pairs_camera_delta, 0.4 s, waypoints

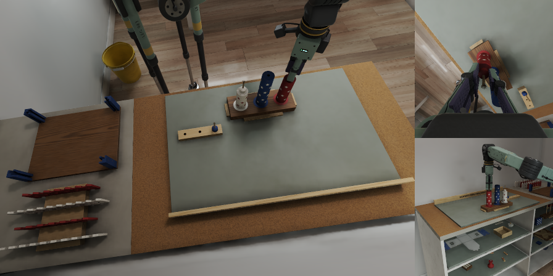R 262 -201 611, 8 40 91, -40 85 -34, 20. Base. Camera 682, -8 -39 -92

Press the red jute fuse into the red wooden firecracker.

position x=+1 y=+4 z=+9 grip=-8
